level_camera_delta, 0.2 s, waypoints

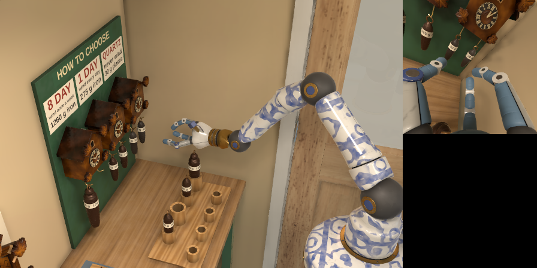R -92 920 1303, -87 18 46, 45 -8 89, 39, tips 0 -56 146, 12 7 147, -11 7 146. Base. Camera 1161, 0 58 81, 100 0 0

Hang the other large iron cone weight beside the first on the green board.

R590528491504496502501t500500500i500500500m500500500 B500500500
